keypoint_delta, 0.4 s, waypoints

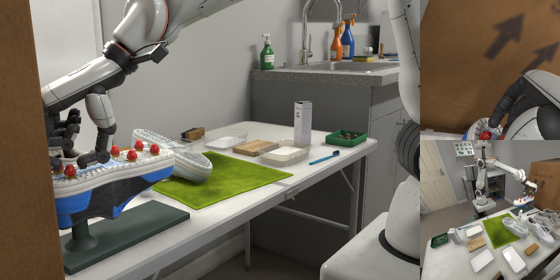R -240 209 652, -11 99 -3, -92 -11 -36, 9, tips 24 45 154, 25 89 157, 9 61 103, -14 57 92, -31 57 82. Base. Camera 1072, -1 24 97, 100 3 0

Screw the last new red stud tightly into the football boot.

R494500505502500498519500474t500500500i500499499m500500502r500500502l501498502 B500500500
